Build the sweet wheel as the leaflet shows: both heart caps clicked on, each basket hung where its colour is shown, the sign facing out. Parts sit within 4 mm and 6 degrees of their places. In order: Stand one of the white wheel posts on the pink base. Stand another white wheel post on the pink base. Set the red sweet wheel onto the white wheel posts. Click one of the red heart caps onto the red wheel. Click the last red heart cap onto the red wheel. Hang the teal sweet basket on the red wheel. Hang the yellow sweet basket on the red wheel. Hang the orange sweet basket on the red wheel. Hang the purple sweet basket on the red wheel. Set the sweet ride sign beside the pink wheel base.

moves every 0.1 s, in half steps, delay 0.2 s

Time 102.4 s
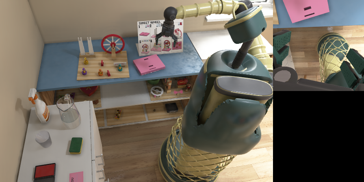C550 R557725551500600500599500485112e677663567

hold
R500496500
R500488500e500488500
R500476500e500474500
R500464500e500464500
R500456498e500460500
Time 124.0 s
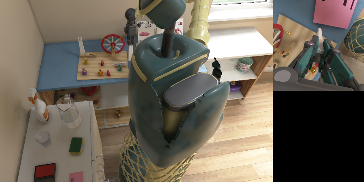C550 R501744581500600500532500405012e618647578

R606514483498494498500
R600518485498494498500
R592520486
R570520489500498498500
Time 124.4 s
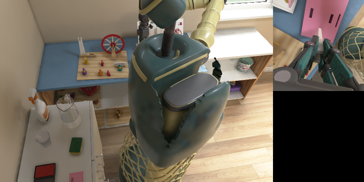C550 R524746578500600500538500407012e641654568

R549520493500498498500
R525514497
R506506499
R500502498
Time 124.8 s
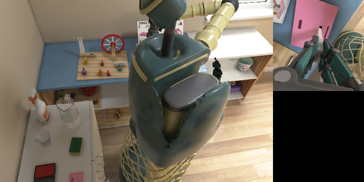C550 R538751576500600500540500408012e652658562

hold
hold
R498500500
R496502500
R496506498502500500500
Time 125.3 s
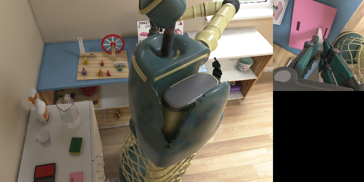C550 R538751576501600500540500408012e652658562

R498512496504500502500
R500514496
R500512498
R498512500
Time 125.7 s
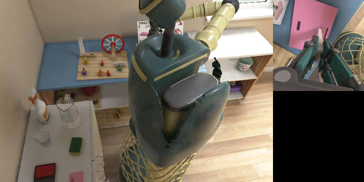C550 R538753576500600502540501408012e652659562

R498514500
R498516500
R500520500
R500520500
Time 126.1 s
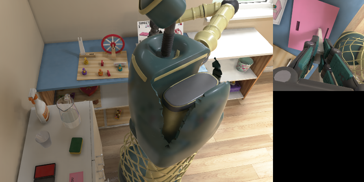C550 R538757576500600501540501408011e651660563

R500516500
R500510500e502510500
hold
hold
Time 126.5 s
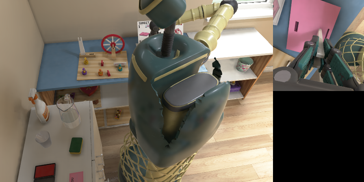C550 R538761576500600501540501408011e650661564

R498500500
hold
hold
R500500498500500500517
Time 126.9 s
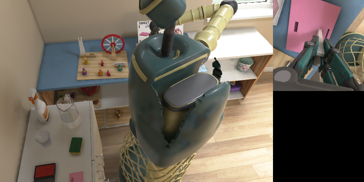C550 R538761576500600501540501408011e650661564

hold
hold
hold
R498494500
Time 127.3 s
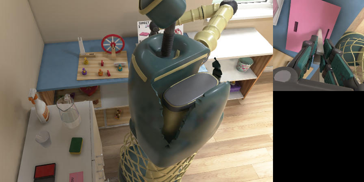C550 R538761576500600501540501408029e650661564

R498474500
R498454498
R494448497
R486450498
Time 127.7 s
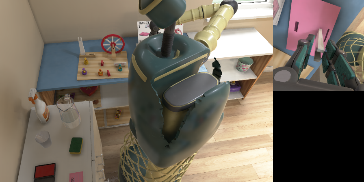C550 R538757576500600501540501408029e652660563

R459452504500502500500
R431454509500504500500
R410462512500504498500
R402470516500504498500
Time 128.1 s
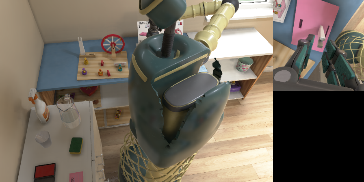C550 R532746576499600502539502408029e645654566

R397482519500506500500e395474545
R397492523500506502503
R395498525500506502500
R393500525500506502500
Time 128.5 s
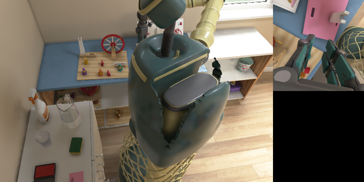C550 R510741580501600501535501406029e622647576

R393498523500508500500
R395496525502508500500
R395496525502508502500
R395496523502508502500e404504512
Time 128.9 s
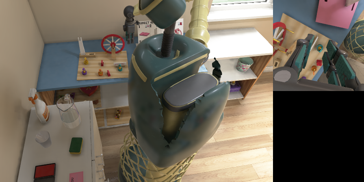C550 R487741585501600500530500405032e597644582

R397496525502508502500
R395498525500508502503
R395498525500508502500
R395500525502508502500
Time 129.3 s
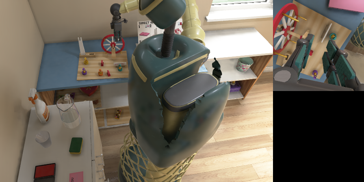C550 R463740591501600500524500403032e574645584

R398498527502508502500
R399498525502508500500
R397496525502508500500
R395496525502506502500
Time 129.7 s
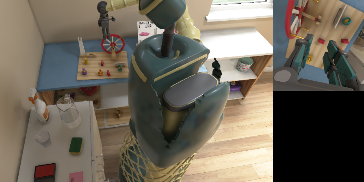C550 R440740596501600499518499402035e551648582

R397500527502506502500
R397502527
R397506525504504502500
R399510525504504500500
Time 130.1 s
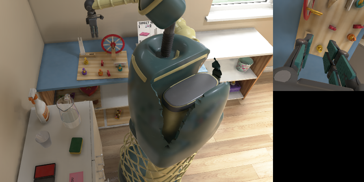C550 R417739601501600499513499401035e528654576

R405514524
R417516521502502502500
R442520518
R467522510
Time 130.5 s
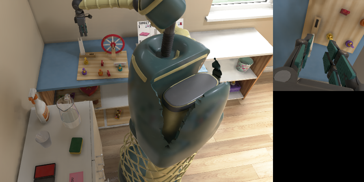C550 R395742606501600499511499401035e504664564

R485518506504500500500
R496508504
R502504502
hold
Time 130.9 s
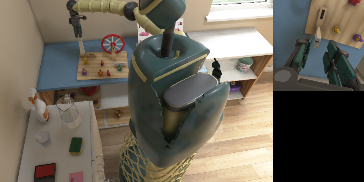C550 R388746608500600500510499401035e497669560

R502500502
hold
R502502500500500500497
R502520500
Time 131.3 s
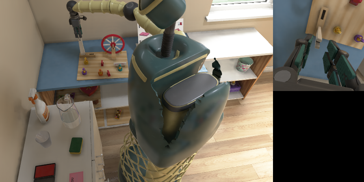C550 R388746608500600500511500401035e497669560

R502538502500500500497
R502548500
R500544500500500500497
R500536500
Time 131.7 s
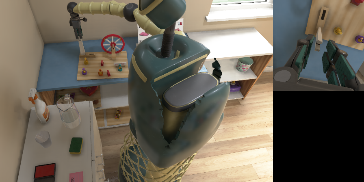C550 R389752608500600500511500401031e496673560

R500528500
R500516500
R500508498
hold
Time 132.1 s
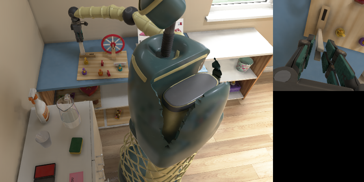C550 R389760608500600500510500401027e495677559

hold
R498500498500500500473
hold
hold
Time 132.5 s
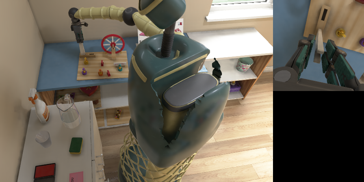C550 R389760608500600500510500401027e495677559

R502500502
R502496502
R500476500
R502458498
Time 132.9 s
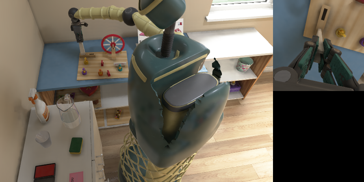C550 R388760608500600500510500401012e495677559

R515456496
R531462491
R556472482
R579476474
